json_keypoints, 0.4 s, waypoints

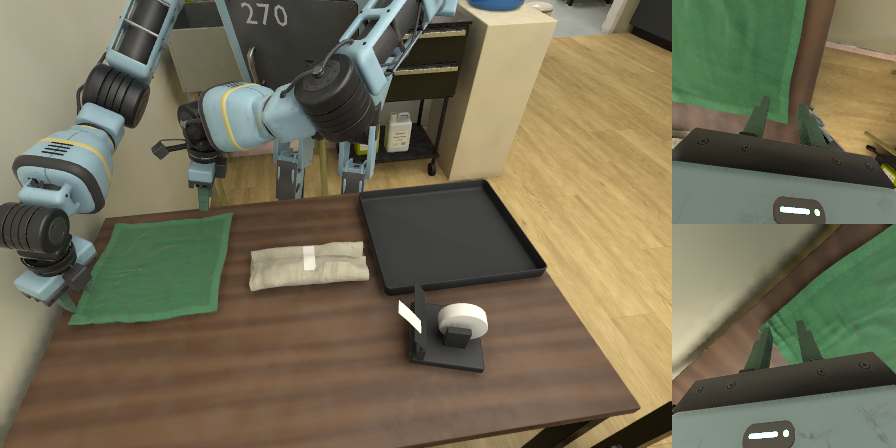R 572 -280 50, -2 -23 -97, -100 3 2, 34. L 279 -177 74, 9 -21 -97, -93 -37 0, 38. Base. Camera 802 310 623, -68 -22 -70, -29 96 -2
{"right": {"points": [574.8, -252.0, 166.4, 598.9, -280.8, 49.3, 545.4, -279.2, 50.2]}, "left": {"points": [268.3, -151.4, 191.2, 251.8, -187.7, 74.3, 305.9, -166.1, 74.5]}, "base": [0.0, 0.0, 0.000]}

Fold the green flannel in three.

{"right": {"points": [480.2, -278.3, 175.0, 508.8, -302.4, 57.8, 455.8, -309.7, 58.6]}, "left": {"points": [268.6, -152.4, 191.1, 252.2, -188.7, 74.2, 306.4, -167.0, 74.4]}, "base": [-0.2, 0.0, 0.000]}
